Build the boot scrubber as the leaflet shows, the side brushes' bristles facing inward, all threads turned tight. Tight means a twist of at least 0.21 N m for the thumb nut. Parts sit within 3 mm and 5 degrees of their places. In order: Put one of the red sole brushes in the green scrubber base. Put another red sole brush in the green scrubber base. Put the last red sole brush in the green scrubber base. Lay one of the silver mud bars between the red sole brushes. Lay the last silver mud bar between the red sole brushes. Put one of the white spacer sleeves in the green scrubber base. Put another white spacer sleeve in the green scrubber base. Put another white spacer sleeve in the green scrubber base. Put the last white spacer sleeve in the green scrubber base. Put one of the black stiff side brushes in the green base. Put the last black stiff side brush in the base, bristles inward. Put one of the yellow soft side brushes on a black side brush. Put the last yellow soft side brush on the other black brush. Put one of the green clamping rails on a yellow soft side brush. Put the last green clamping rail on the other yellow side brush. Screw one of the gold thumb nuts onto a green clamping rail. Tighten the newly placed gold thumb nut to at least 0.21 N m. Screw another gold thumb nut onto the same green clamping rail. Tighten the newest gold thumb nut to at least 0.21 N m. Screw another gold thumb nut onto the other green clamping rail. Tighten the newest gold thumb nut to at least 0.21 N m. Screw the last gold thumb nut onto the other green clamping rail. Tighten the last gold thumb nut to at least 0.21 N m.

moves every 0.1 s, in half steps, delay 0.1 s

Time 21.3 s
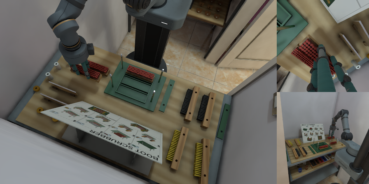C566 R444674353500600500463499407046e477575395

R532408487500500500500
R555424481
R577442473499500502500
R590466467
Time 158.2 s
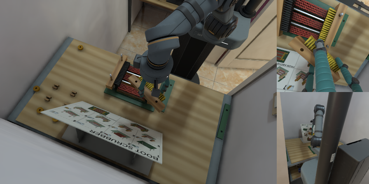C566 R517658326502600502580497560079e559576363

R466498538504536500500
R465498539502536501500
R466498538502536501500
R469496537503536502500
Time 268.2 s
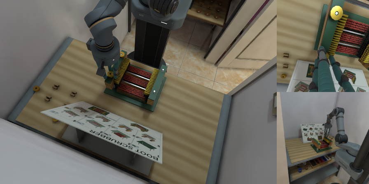C566 R476669345500600500569500573035e508574389

R500500500501392498500
R500500500499392497500
R500500500499390497500
R498500499498392499500
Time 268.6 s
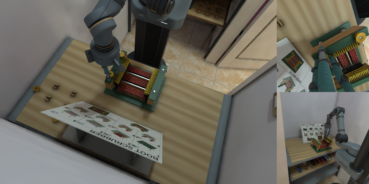C566 R476669345500600500492500600035e506573390

R500500500500392500500e500498500
R500498500501392498500
R503500499501392498500
R500500500501392498500
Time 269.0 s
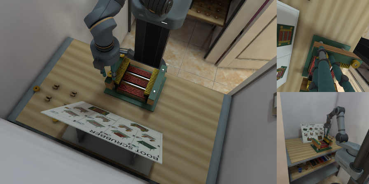C566 R476669345500600500421500562035e505572390

R499500502499390497500
R500500500499390497500
R500500500500392500500
R498500499500392500500
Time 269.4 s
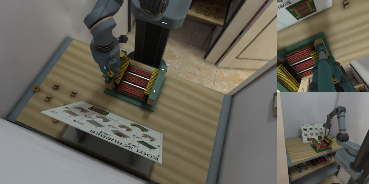C566 R476669345500600500401500483035e503571391

R500500500501392498500
R500500500501392498500
R500500500501392498500
R500500500499392497500
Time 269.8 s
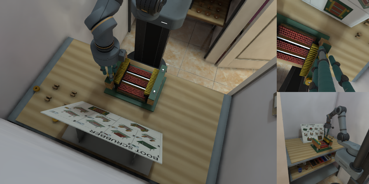C566 R476669345500600501446500416035e500570392

R500500500499392497500
R499500502500392500500
R500500500500400500500e496498502
R500500500500438500500
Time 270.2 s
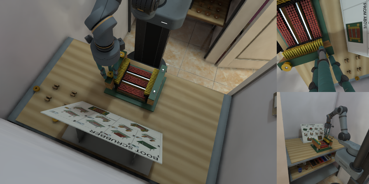C566 R475669345499600500523500403035e498570393

R501500498500478500500
hold
R500500500500502500485
hold
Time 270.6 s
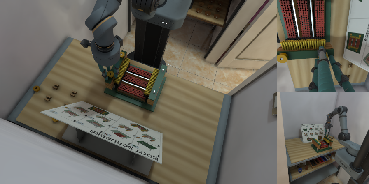C566 R476669345499600500533500405035e498570393

hold
hold
hold
hold
hold
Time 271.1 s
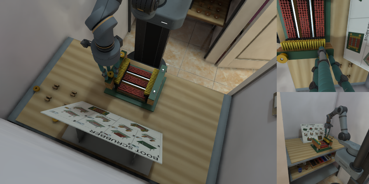C566 R476669345499600500532500405029e498570393

hold
hold
hold
R498500499500506500504
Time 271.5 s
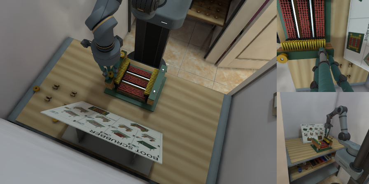C566 R476669345499600500532500405027e498570393

R498500499500546500500
R498500499500588500500
R498500499500606500500
R498500499499608502500
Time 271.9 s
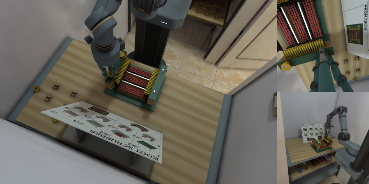C566 R476669345500600500488500401027e499570392

R498500499499608502500
R498500499499608502500
R498500499499610502500
R498500499499610502500
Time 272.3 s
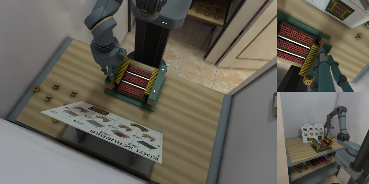C566 R476669345500600500419500442027e502570391

R498500499501610503500
R497500501501608503500
R497500501499608502500
R497500501501610503500e516508494
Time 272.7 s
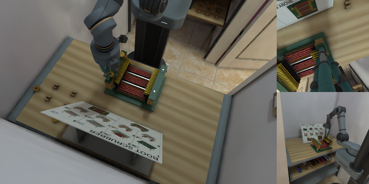C566 R476669345501600500402501521027e503571390

R497500501501610503500
R497500501501608503500
R497500501501608503500
R497500501501610503500
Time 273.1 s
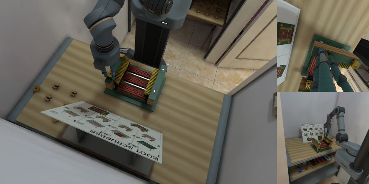C566 R476670345501600500450501587027e506573390

R497500501501610503500
R497500501501608503500
R497500501501608503500
R497500501501610503500
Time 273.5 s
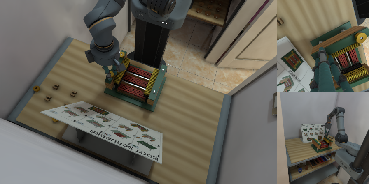C566 R476670345501600499541500591027e508574389

R497500501502610501500
R499500502502608501500
R499500502502608501500
R499500502502610501500
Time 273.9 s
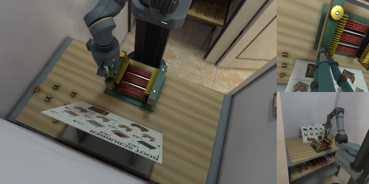C566 R476670345501600499595500531027e509575389

R499500502503610502500
R499500502502608501500
R499500502502608501500
R499500502502602501500
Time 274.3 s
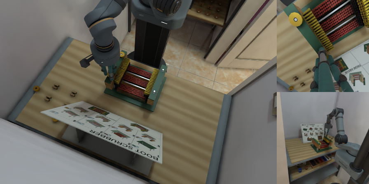C566 R476670345500600499592499460027e510576389

R499500502502564501500
R500500500502522501500
hold
hold
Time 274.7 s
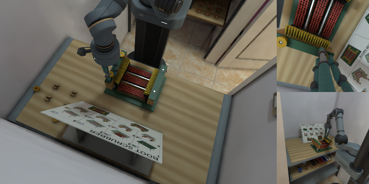C566 R476670345500600500569500428027e510577389

R499500502500500500510
R499500502500500500508
R500500500
hold
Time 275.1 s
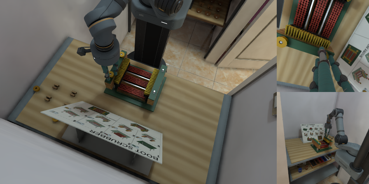C566 R475670345500600500569500428035e510577389

R501500498502492501500
R500500500500454500500
R500500500500412500500
R500500500500394500500
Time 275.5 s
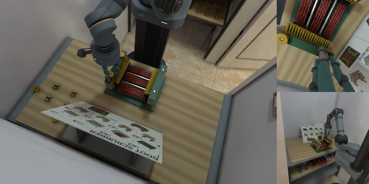C566 R475670345500600500585500447035e510576389

R500500500501390498500
R500500500499390497500e497500501
R500500500499392497500
R502500501500392500500
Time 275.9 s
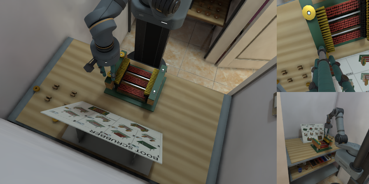C566 R475670345500600500596500527035e509576389

R500500500500390500500
R500500500501390498500
R500500500499390497500
R500500500499392497500
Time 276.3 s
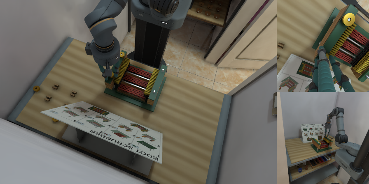C566 R476670345500600500544500590035e508574389

R500500500500392500500
R500500500500392500500
R500500500499390497500
R500500500501390498500
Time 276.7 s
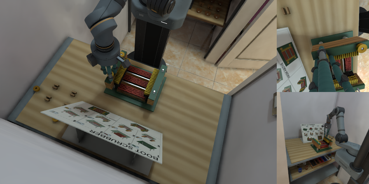C566 R476670345500600500454500589035e506572390

R498500499501392498500
R500500500501392498500
R500500500499390497500
R500500500499390497500
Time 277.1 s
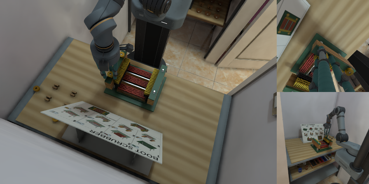C566 R476670345500600500403500525035e504571390

R500500500500392500500
R500500500500392500500
R500500500501392498500
R500500500501392498500
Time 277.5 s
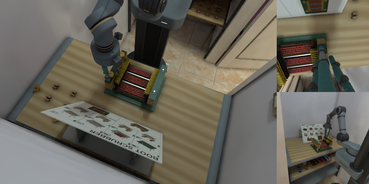C566 R476670345500600500411500454035e502570391

R500500500501390498500
R500500500501390498500e493498503
R500500500499398497500
R500500500498438499500
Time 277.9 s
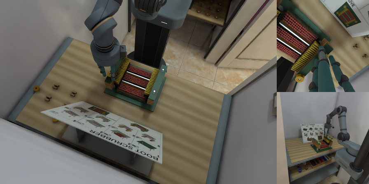C566 R476670345500600500483500401035e499570392

R499500502500480500500
R500500500500498500500
R501500498500500500485
hold
